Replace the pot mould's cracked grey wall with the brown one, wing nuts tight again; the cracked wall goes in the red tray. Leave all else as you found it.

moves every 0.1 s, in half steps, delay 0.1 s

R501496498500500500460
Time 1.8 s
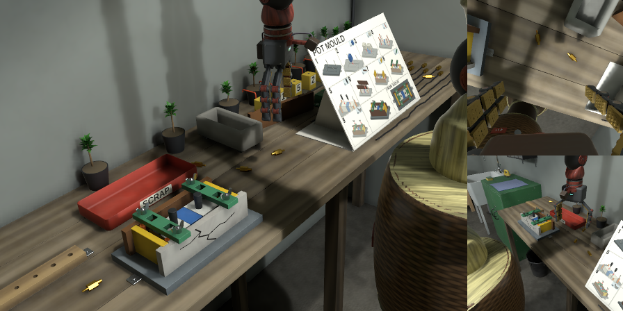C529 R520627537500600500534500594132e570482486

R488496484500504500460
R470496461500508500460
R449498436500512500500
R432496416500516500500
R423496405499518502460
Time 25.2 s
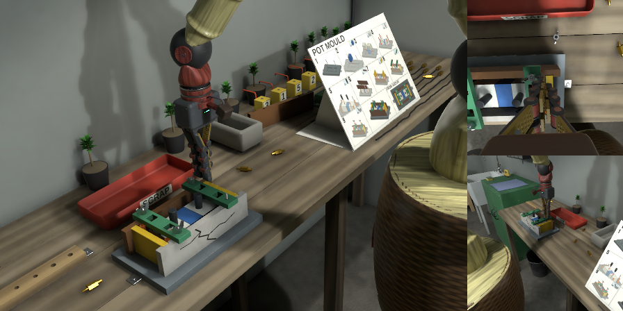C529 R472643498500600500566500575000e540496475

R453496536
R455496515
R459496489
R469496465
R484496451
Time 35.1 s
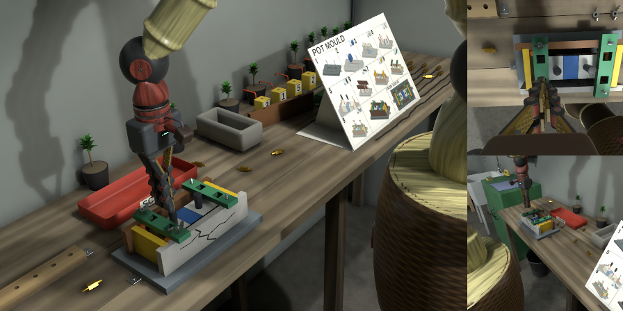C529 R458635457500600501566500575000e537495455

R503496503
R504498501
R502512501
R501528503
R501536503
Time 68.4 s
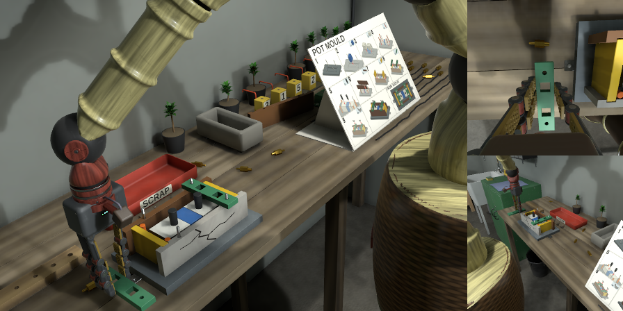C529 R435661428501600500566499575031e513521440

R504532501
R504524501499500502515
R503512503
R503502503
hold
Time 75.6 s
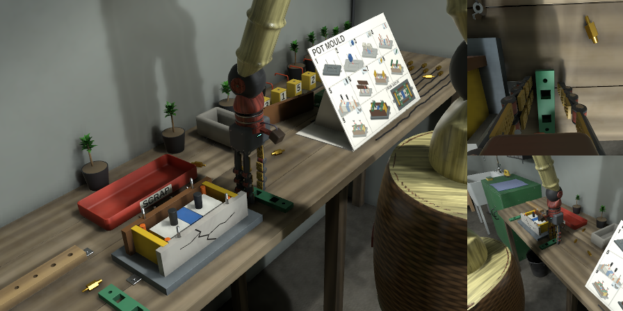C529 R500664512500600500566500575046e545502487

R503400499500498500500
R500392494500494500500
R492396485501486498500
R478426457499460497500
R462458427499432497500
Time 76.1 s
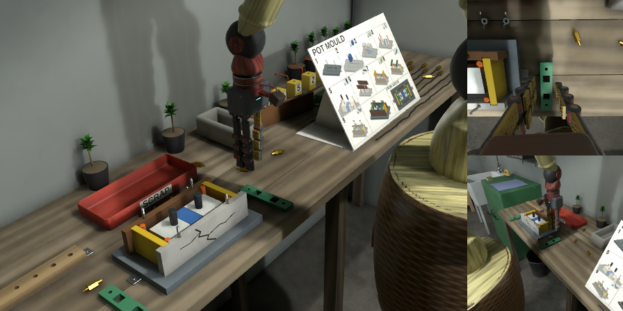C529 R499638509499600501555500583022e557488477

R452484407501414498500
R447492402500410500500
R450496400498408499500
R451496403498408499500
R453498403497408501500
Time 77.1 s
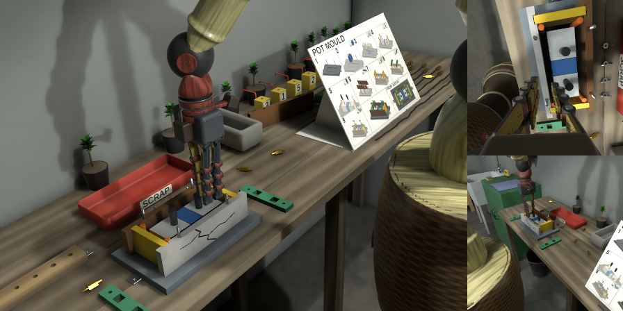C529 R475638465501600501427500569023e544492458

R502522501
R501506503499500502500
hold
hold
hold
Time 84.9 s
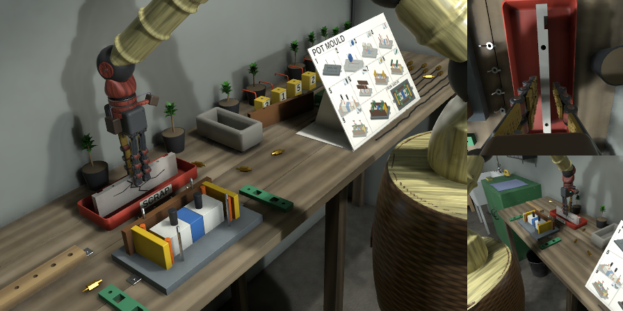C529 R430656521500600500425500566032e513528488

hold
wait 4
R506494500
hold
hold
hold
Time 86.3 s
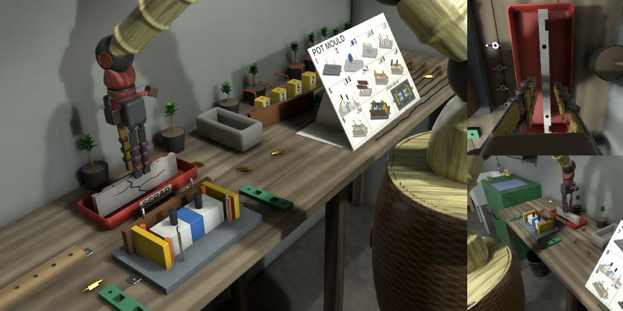C529 R431643521499600500425499566033e516522487

R550428547500504500500
R580468578499506497500
R602494597499508497500
R602498601500508500500
R603498599500506500500
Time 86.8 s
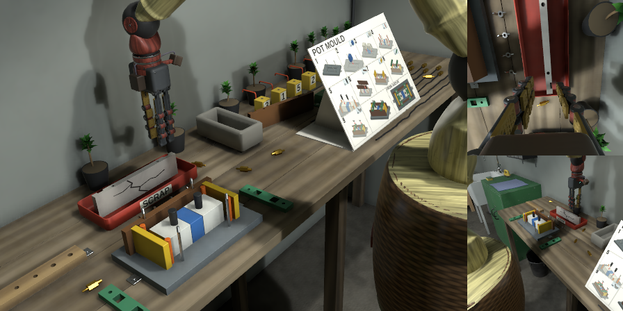C529 R450637540499600500429499570040e528511495

R604498597500506500500
R603498599501508498500
R604500597501508498500
R602500597501506498500
R602498597503506499500
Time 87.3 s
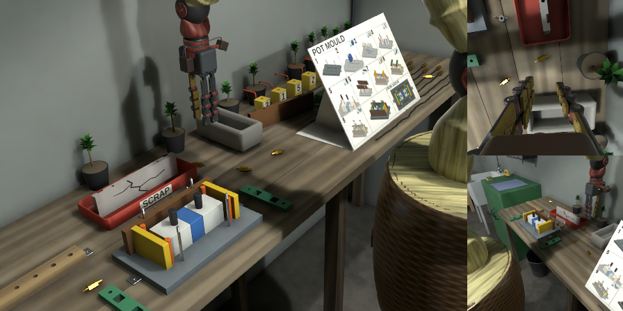C529 R476637565499600499433500574040e541508508

R602498597503508499500
R602498595503508499500
R602498595501508498500
R602498597501508498500
R600498596503508499500
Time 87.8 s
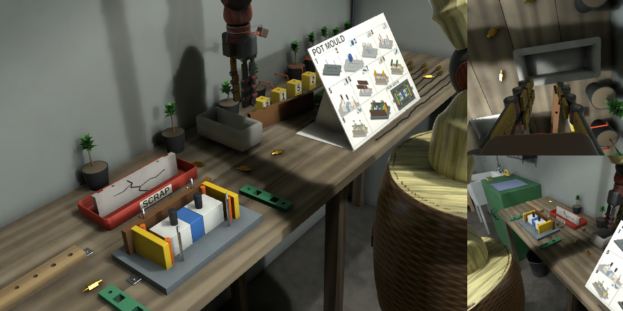C529 R503638591499600499438500579040e554509520

R600496596503506499500
R601498592501506498500
R601498592500508500500
R591498585502508501500
R576496572503506499500
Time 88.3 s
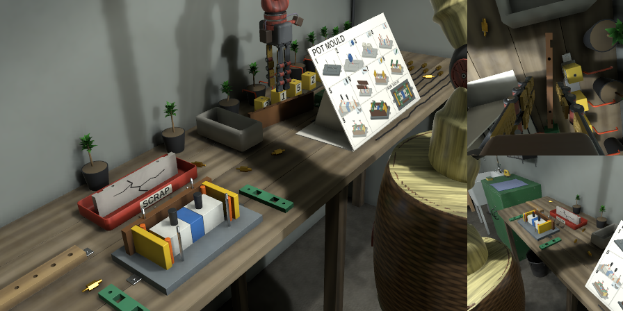C529 R528638615499600499444500583040e566514533

R544496539
R517496514
hold
hold
hold
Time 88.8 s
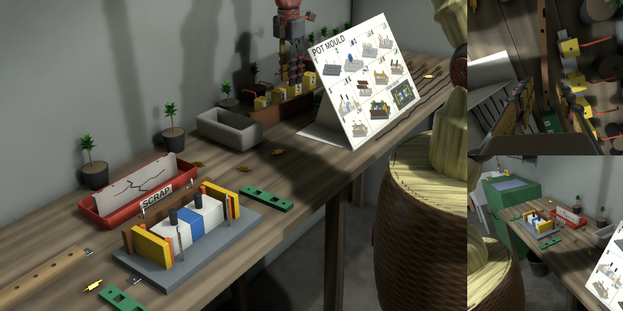C529 R534638621500600500445500583040e568516536

hold
R501496496
R500496494
hold
hold
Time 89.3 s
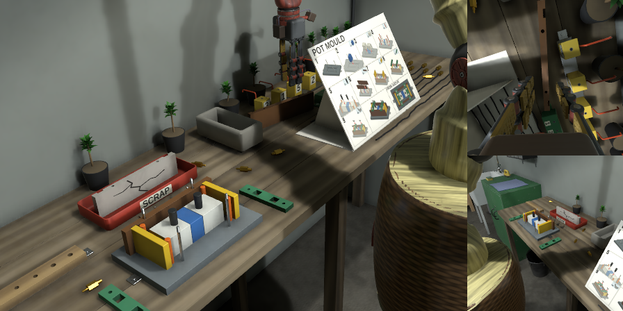C529 R534638620500600500445500583040e568516536

R501496498
hold
R494504494500500500490
R484518484
R474534477500498500500
R470546474
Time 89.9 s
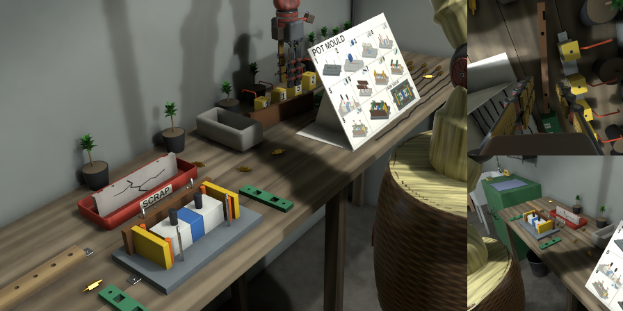C529 R531642618500600500444500583040e566518536

R475552480502498501500
R489554488
R497544495
R503532499
R501520496
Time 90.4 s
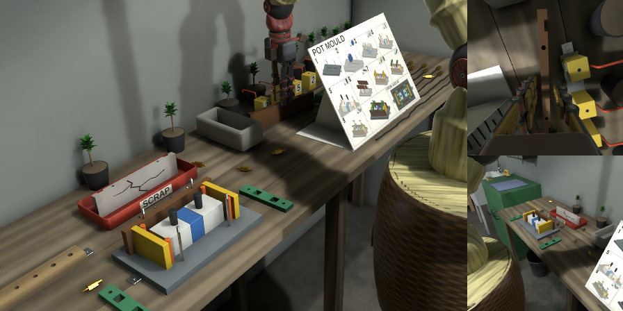C529 R527654616500600500444500583030e563524538

R501508496
hold
hold
R501496496500500500470
hold
R501496498
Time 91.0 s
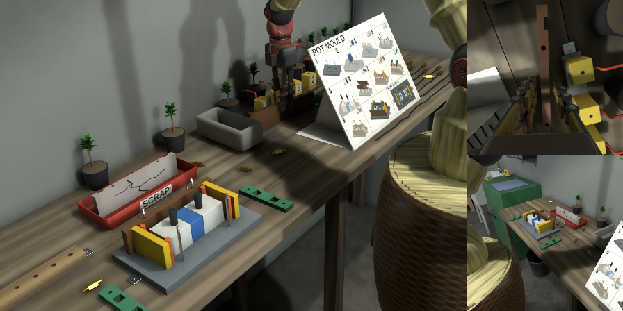C529 R527657616500600500444500583030e563525538

hold
hold
hold
hold
hold
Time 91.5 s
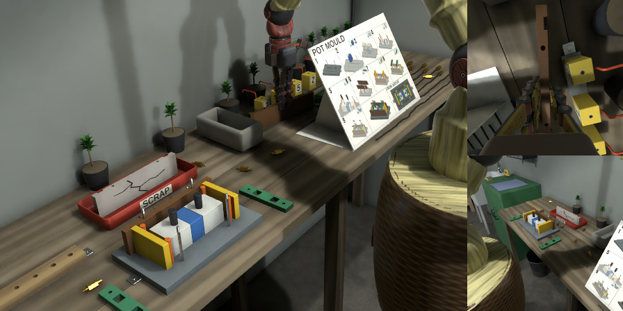C529 R527657616500600500444500583015e562525539

hold
hold
hold
hold
R503466497
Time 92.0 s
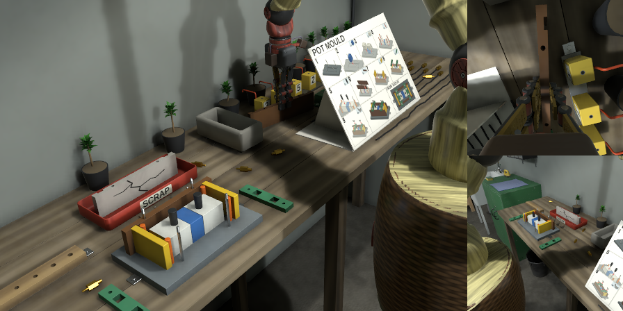C529 R527656616500600500444500583014e562525539

R503436497
R501408498
R501404496
R500400500
R499402497
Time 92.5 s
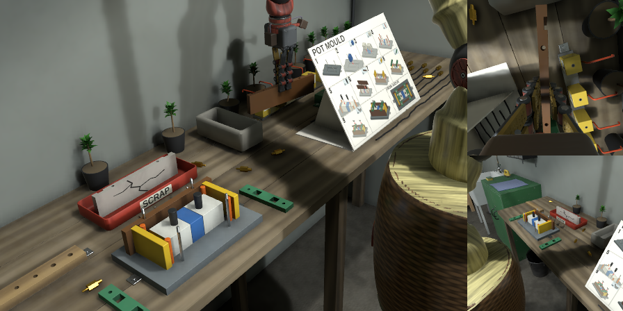C529 R527634616500600500444500583014e565514533

R491410482500498500500
R476420463500494500500
R452446433500490500500
R432472409500488500500
R425492393498486499500
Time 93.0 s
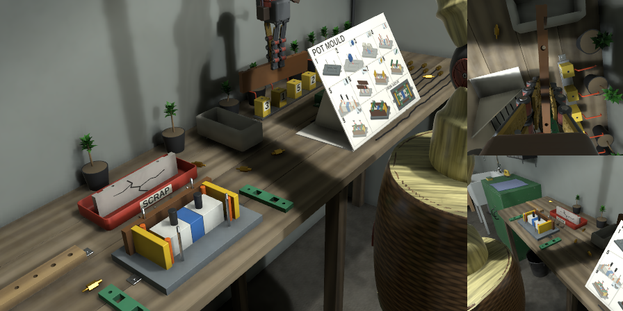C529 R516621601500600501438499578014e564503522

R425496391497486501500
R435496385497488501500
R443496381499490502500
R449494375500492500500
R455496370498494499500
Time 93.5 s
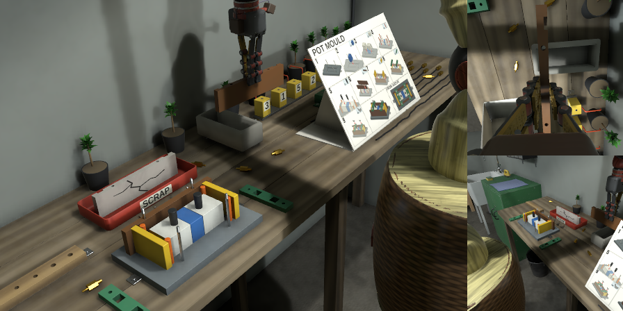C529 R501621574500600501431499572014e558495506

R458494367497494501500
R463496365497494501500
R465494363
R470496361498498499500
R470496361498498499500
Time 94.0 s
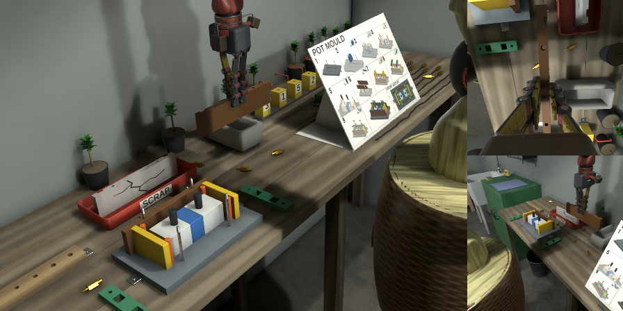C529 R491621540500600501428499570014e557488488

R473496359497496501500
R472496361
R474496362497498501500
R474496362498498499500
R472496361
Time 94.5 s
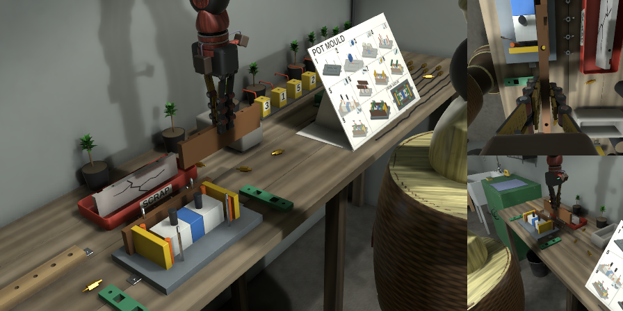C529 R484621504500600501427499568014e558484472

R472496361497498501500
R474498364497498501500
R476498371497496501500
R478498382
R485510416
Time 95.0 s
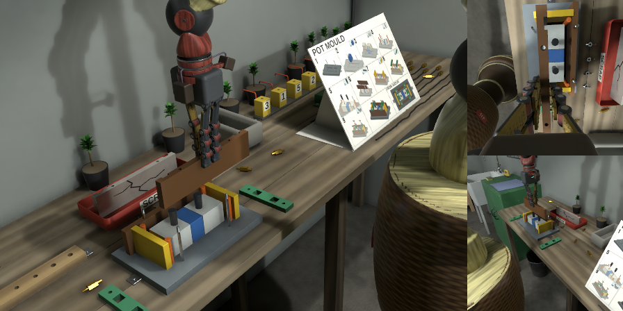C529 R476621470500600501425499566014e556484459

R490522451
R497524482
R499518497
R501508503
R504502501
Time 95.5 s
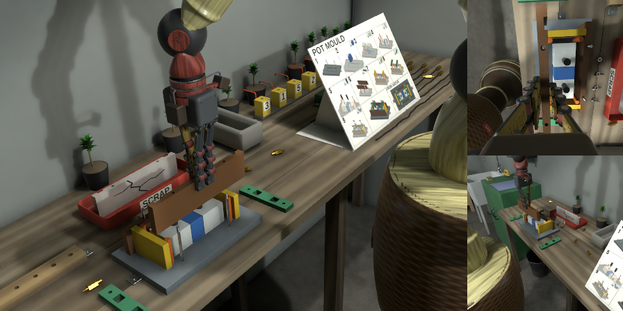C529 R475627463500600500425500566014e552486457

hold
hold
hold
hold
Re482498503
hold
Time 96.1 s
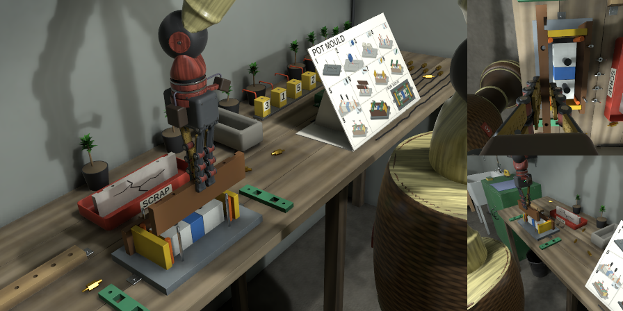C529 R475627463500600500425499566014e551486457

hold
R501508503
R503516505
R503520503
R501512503
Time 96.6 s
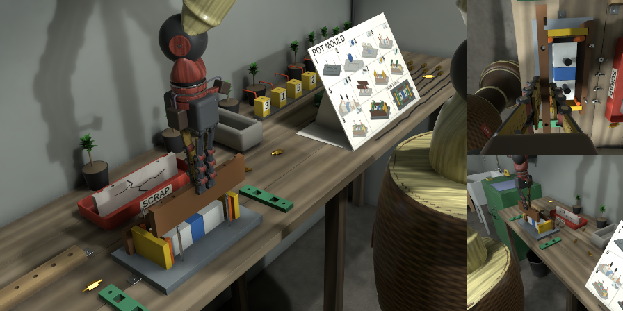C529 R475630464500600500425500566014e549487458

R504510501
R504508501
R504506501
hold
hold
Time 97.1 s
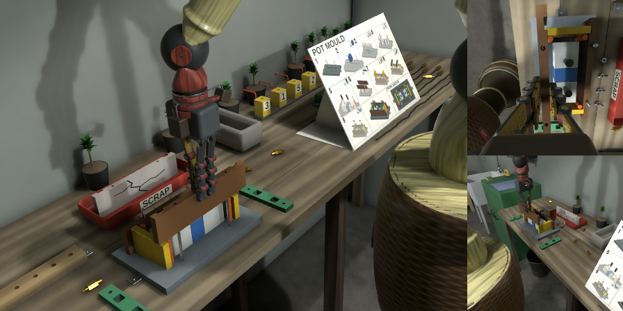C529 R475633464499600500425499566014e548488458

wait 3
R503494503
hold
R503496503
hold
hold
R504510501
R504522501
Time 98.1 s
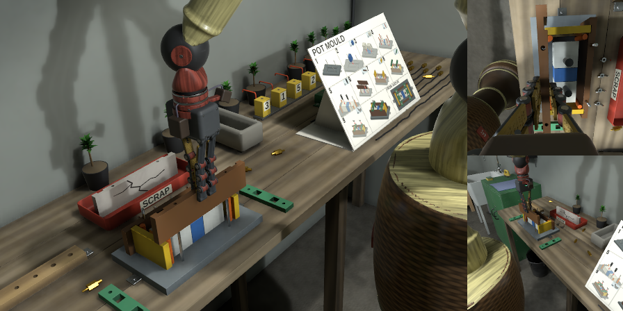C529 R475634464499600500425499566014e547488458

R504524501
R503526503
R503536503
R504550501
R504564501
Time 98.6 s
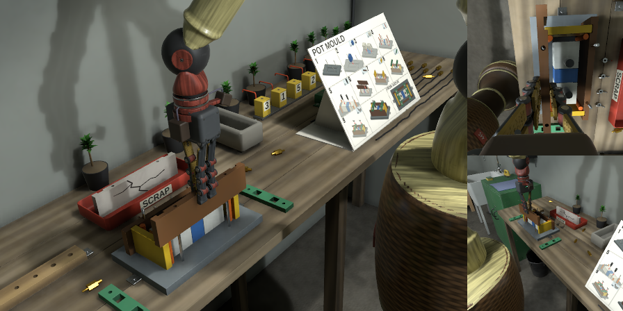C529 R474636464499600500425499566015e545490458

R506574500
R504548501
R506532502
R506524502
R506520502
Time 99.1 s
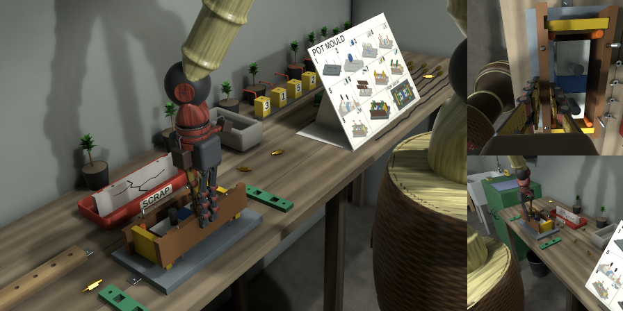C529 R475651464499600500425499566014e537497459

hold
hold
R504496501
hold
R504496501500500500510
R503496503500500500506
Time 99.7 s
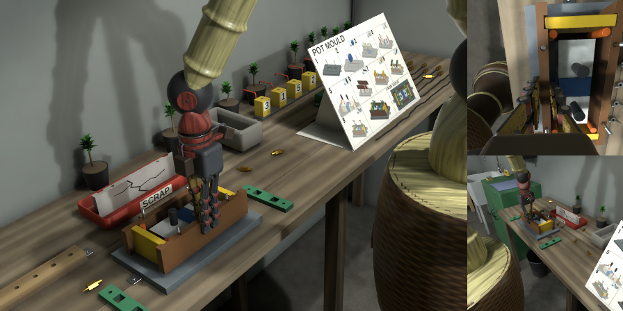C529 R475653464499600500425499566014e536498459

hold
hold
hold
hold
hold
hold
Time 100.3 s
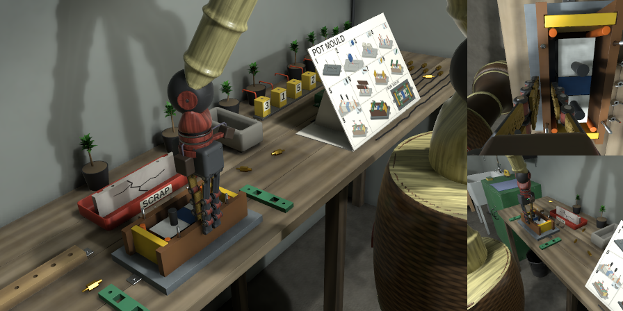C529 R475653464499600500425499566020e536498459

hold
R502472501
R503446503500502500530
R508420513500512500500
R521416527498526499500
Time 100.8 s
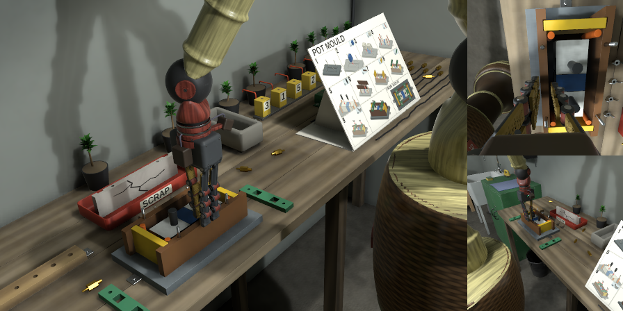C529 R476641466499600500429499570020e542493459

R534440559498552499500
R545476585500576500500
R554500601501590498500
R554500601501594498500
R557498600501594498500
